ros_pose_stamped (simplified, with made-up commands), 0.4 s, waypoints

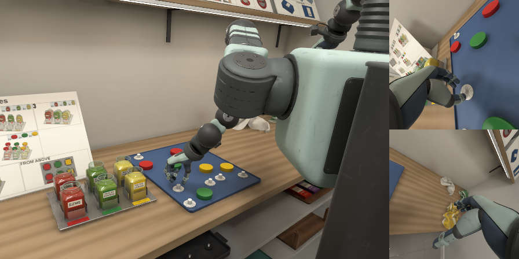R 462 -104 395, 0 0 -100, 100 0 0, 81, tips 13 -10 103, 18 89 104, 3 90 105, -11 90 102. L 344 321 40, -1 0 -100, -46 -89 1, 24, tips 13 -21 104, 20 -57 105, 5 -57 105, -9 -34 55. Base. Camera -428 333 485, 94 -6 -33, -4 -100 7
right_pose: {position: {x: 0.4620, y: -0.1041, z: 0.3954}, orientation: {x: -0.707, y: -0.707, z: 0.001, w: 0.000}}
right_gripper: {position: 0.0806}
right_thumb: {thumb_x: 0.0125, thumb_y: -0.0103, thumb_z: 0.1033}
right_index: {index_x: 0.0178, index_y: 0.0890, index_z: 0.1043}
right_middle: {middle_x: 0.0033, middle_y: 0.0896, middle_z: 0.1053}
right_ring: {ring_x: -0.0106, ring_y: 0.0899, ring_z: 0.1022}
left_pose: {position: {x: 0.3437, y: 0.3206, z: 0.0404}, orientation: {x: 0.971, y: -0.238, z: -0.006, w: 0.003}}
left_gripper: {position: 0.0238}
left_thumb: {thumb_x: 0.0128, thumb_y: -0.0210, thumb_z: 0.1044}
left_index: {index_x: 0.0198, index_y: -0.0575, index_z: 0.1049}
left_middle: {middle_x: 0.0049, middle_y: -0.0571, middle_z: 0.1048}
left_ring: {ring_x: -0.0087, ring_y: -0.0339, ring_z: 0.0555}
base: {forward: 0.0000, left: 0.0000, turn_left: 0.000}

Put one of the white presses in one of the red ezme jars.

right_pose: {position: {x: 0.4619, y: -0.1043, z: 0.3956}, orientation: {x: -0.707, y: -0.707, z: 0.001, w: 0.000}}
left_pose: {position: {x: 0.3439, y: 0.3210, z: 0.0233}, orientation: {x: 0.971, y: -0.240, z: -0.007, w: 0.002}}
left_gripper: {position: 0.0120}
left_thumb: {thumb_x: 0.0129, thumb_y: -0.0277, thumb_z: 0.1045}
left_index: {index_x: 0.0198, index_y: -0.0516, index_z: 0.1050}
left_middle: {middle_x: 0.0048, middle_y: -0.0509, middle_z: 0.1049}
left_ring: {ring_x: -0.0088, ring_y: -0.0339, ring_z: 0.0554}
base: {forward: 0.0001, left: 0.0001, turn_left: 0.000}
